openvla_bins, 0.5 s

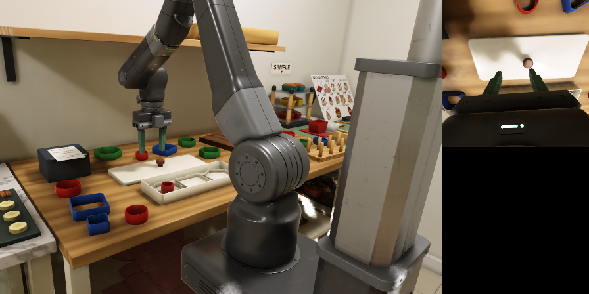R -216 4 1031, -6 95 29, 75 -15 64, 58. Base. Camera 1270, 6 -95 -30

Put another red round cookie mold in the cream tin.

91 110 201 128 128 128 136 128 128 128
